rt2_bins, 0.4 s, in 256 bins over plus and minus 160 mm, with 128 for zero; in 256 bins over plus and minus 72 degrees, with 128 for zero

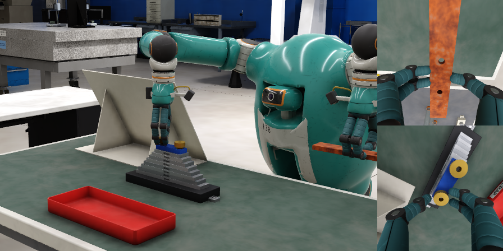R 537 -59 137, 0 -1 -100, 76 65 -1, 32, tips 0 -25 146, 12 24 146, -12 24 147. L 435 483 184, 1 0 -100, -98 -18 -1, 29, tips 0 24 129, 12 -22 131, -12 -22 131. Base. Camera 1454 1155 499, -62 -75 -21, -77 64 1

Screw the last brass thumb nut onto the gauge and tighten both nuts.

0 128 128 128 128 128 127 207 128 131 128 128 125 128 128 125 128 128 128 128 128 128 128 225 128 128 128 128 128 128 128 128 128 128 128 128
